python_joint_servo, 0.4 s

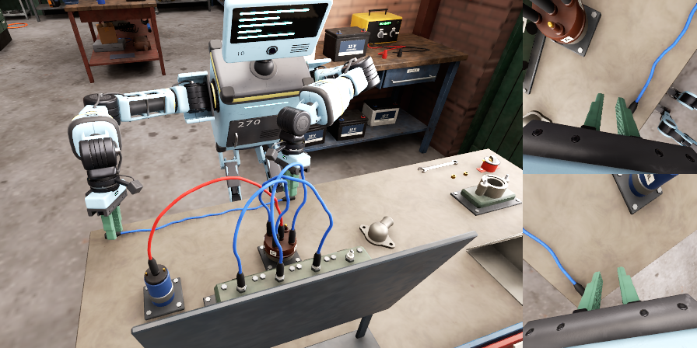R joints 148 66 -109 77 -88 82 -61, 585 -537 97, 25 -7 -97, 91 -31 26, 26. L joints 150 3 -111 80 -70 70 -5, 560 -49 95, 22 -7 -97, -95 -24 -20, 21. Torso joints 319. Camera 1239 -351 717, -76 24 -61, 30 96 0
right.servo_j([2.584, 1.159, -1.908, 1.351, -1.528, 1.436, -1.073])
right.gripper.move(0.026)
left.servo_j([2.619, 0.048, -1.931, 1.393, -1.224, 1.217, -0.082])
left.gripper.move(0.021)
torso.move(0.319)

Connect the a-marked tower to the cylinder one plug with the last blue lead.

right.servo_j([2.636, 1.203, -2.057, 1.598, -1.852, 1.688, -1.190])
left.servo_j([2.592, -0.118, -1.963, 1.274, -1.115, 1.575, -0.326])
